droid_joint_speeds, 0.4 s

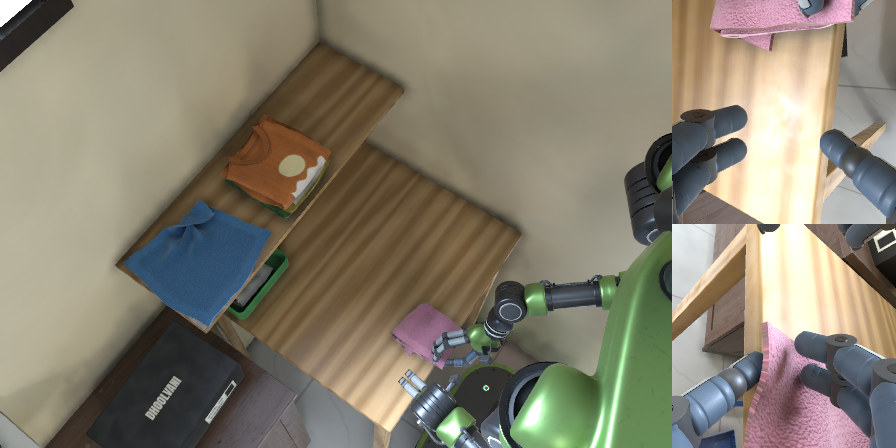R joints -34 -29 101 33 -58 -12, 286 25 827, 53 70 -48, 67 0 74, 17, tips 0 -18 145, 12 15 147, -12 17 146. L joints -12 -35 120 13 -89 1, 292 129 861, 54 -27 -79, -83 0 -56, 46, tips 0 32 145, 12 -31 146, -12 -31 146. Torso joints 735. Base. Camera 183 499 2493, 28 -34 -90, -81 -58 -4

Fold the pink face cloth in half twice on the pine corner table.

[-0.03, 0.00, -0.03, 0.01, 0.05, 0.01, 0.96, 0.000, 0.011, 0.000, 0.000, -0.014, 0.000, 0.000, -0.011, 0.000, 0.00, 0.00, 0.00, 0.00, 0.00, 0.00, 0.64, 0.000, 0.000, 0.000, 0.000, 0.000, 0.000, 0.000, 0.000, 0.000, 0.000, 0.000, 0.000, 0.000]
